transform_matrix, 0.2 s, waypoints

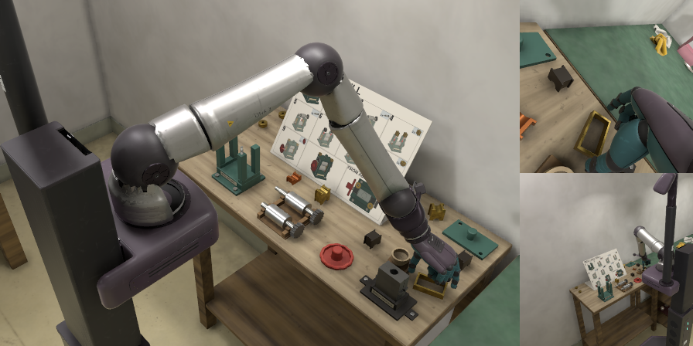R 558 -343 42, 0 0 -100, 34 -94 0, 57, tips 15 -2 124, 15 96 126, 6 43 74, -10 41 65, -21 39 59. Base. Camera -314 -701 1085, 52 56 -65, 73 -68 0
matrix: 0.939 0.345 -0.001 0.558 0.345 -0.939 0.002 -0.343 -0.001 -0.003 -1.000 0.042; gripper: 0.057; thumb: 0.015 -0.002 0.124; index: 0.015 0.096 0.126; middle: 0.006 0.043 0.074; ring: -0.010 0.041 0.065; little: -0.021 0.039 0.059
base: 0.000 0.000 0.000

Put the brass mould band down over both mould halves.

matrix: 0.940 0.342 0.001 0.558 0.342 -0.940 0.002 -0.343 0.002 -0.002 -1.000 0.018; gripper: 0.056
